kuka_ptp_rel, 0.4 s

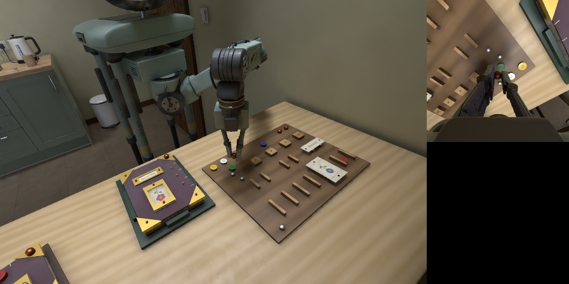R joints -54 113 72 108 -118 -99 -12, 645 -48 937, -1 0 -100, -74 -67 0, 14. Torso joints 543. Base. Camera 1003 -375 1324, -66 48 -58, 64 76 -10

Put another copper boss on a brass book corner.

PTP_REL {A1 18.85, A2 0.47, A3 4.26, A4 -8.92, A5 2.07, A6 -0.09, A7 -8.98}
GRIP(0.0)
